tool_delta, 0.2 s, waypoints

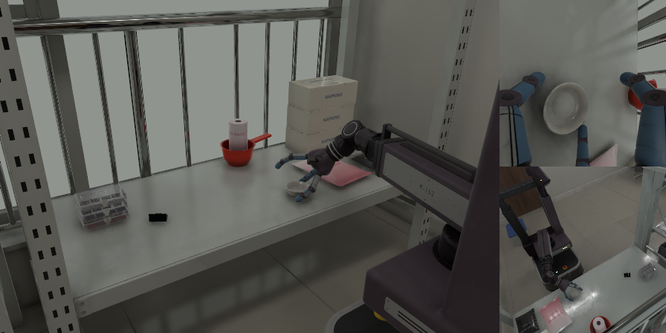R 142 589 1194, -71 69 15, -17 -37 91, 124, tips 0 -70 147, 60 35 147, -60 35 147. Camera 636, 0 41 91, 100 0 0

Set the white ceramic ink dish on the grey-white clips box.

R500500500500500500495t500506500i497498500m502499500
